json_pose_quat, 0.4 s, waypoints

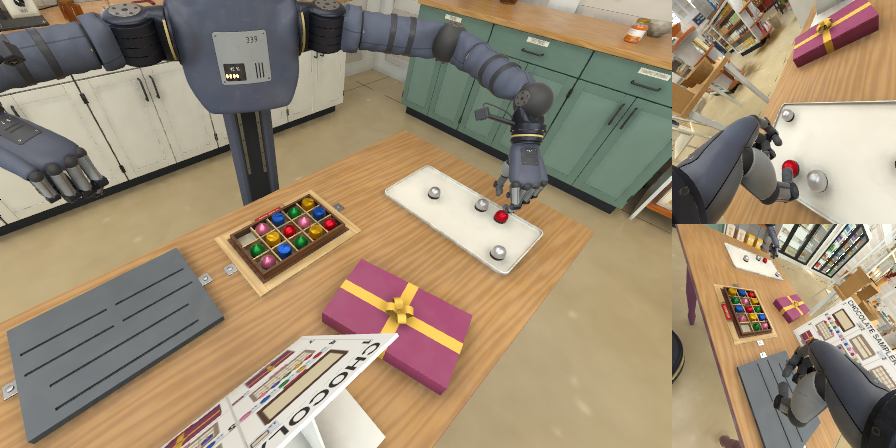R 500 -300 179, 0 0 -100, 50 87 0, 0, tips 17 35 107, 18 58 108, 7 43 74, -10 40 66, -21 39 60. L 591 486 43, 0 0 -100, -92 39 0, 22, tips 16 -21 107, 17 -72 107, 7 -44 74, -10 -40 66, -21 -39 59. Base. Camera 966 -67 515, -64 26 -72, 33 94 4
{"right": {"position": [0.500, -0.300, 0.179], "rotation": [0.000, 0.258, 0.966, 0.001], "gripper": 0.000, "thumb": [0.017, 0.035, 0.107], "index": [0.018, 0.058, 0.108], "middle": [0.007, 0.043, 0.074], "ring": [-0.010, 0.040, 0.066], "little": [-0.021, 0.039, 0.060]}, "left": {"position": [0.591, 0.486, 0.043], "rotation": [0.000, 0.553, -0.833, 0.002], "gripper": 0.022, "thumb": [0.016, -0.021, 0.107], "index": [0.017, -0.072, 0.107], "middle": [0.007, -0.044, 0.074], "ring": [-0.010, -0.040, 0.066], "little": [-0.021, -0.039, 0.059]}, "base": [0.000, 0.000, 0.000]}

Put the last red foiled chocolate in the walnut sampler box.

{"right": {"rotation": [0.002, 0.257, 0.966, -0.001], "middle": [0.006, 0.044, 0.074], "ring": [-0.010, 0.040, 0.065], "little": [-0.022, 0.040, 0.059]}, "left": {"position": [0.595, 0.506, 0.024], "rotation": [-0.002, 0.556, -0.831, 0.000], "gripper": 0.023, "thumb": [0.016, -0.021, 0.106], "index": [0.016, -0.073, 0.107], "middle": [0.007, -0.043, 0.073]}}
